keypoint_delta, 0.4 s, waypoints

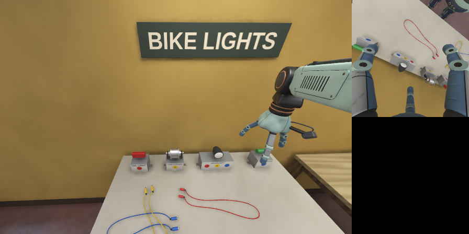R 339 339 335, 0 100 0, -100 0 -4, 142, tips 0 -82 147, 71 41 147, -71 41 147. Base. Head -2 32. Camera 758, 0 53 85, 100 0 0

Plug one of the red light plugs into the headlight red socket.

R500599501500500499500500499 B500500500
